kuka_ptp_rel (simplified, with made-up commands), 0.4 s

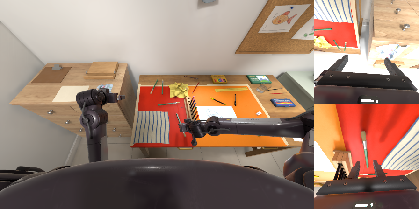R joints 67 58 -118 116 -15 -45 106, 415 -181 809, 49 11 -86, -22 98 -1, 40. L joints -7 -6 5 132 7 -84 -15, 494 250 1016, 64 0 -77, 0 100 0, 110. Torso joints 790. Base. Head 0 56. Camera 125 -1 1489, 56 0 -83, 0 -100 0

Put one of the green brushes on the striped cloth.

R: PTP_REL {A1 -0.22, A2 -0.19, A3 -0.11, A4 -0.66, A5 0.41, A6 0.65, A7 -0.56}
